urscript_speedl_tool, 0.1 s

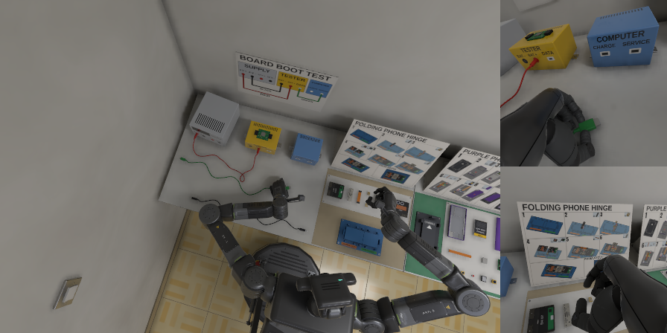R 521 1197 196, -34 87 36, 72 0 69, 9, tips 18 30 106, 18 64 108, 6 43 74, -10 40 66, -21 39 60. L 183 1420 265, 33 94 10, 28 0 -96, 4, tips 18 -32 106, 18 -60 108, 7 -43 74, -10 -40 66, -21 -39 59. Base. Camera 1416, 0 97 26, 100 0 0

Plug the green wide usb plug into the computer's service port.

speedl(in_tool([0.000, 0.000, 0.000, 0.00, 0.00, 0.00]), a=5) # right
rq_move(230) # right
set_thumb([0.000, 0.000, 0.000]) # right
set_index([0.000, 0.000, 0.000]) # right
set_middle([0.000, 0.000, 0.000]) # right
set_ring([0.000, 0.000, 0.000]) # right
set_little([0.000, 0.000, 0.000]) # right
speedl(in_tool([0.000, 0.000, 0.000, 0.00, 0.00, 0.00]), a=5) # left
rq_move(255) # left
set_thumb([0.000, -0.027, -0.024]) # left
set_index([0.009, 0.031, -0.034]) # left
set_middle([0.000, 0.000, 0.000]) # left
set_ring([0.000, 0.000, 0.000]) # left
set_little([0.000, 0.000, 0.000]) # left
set_base([0.000, 0.000, 0.00])
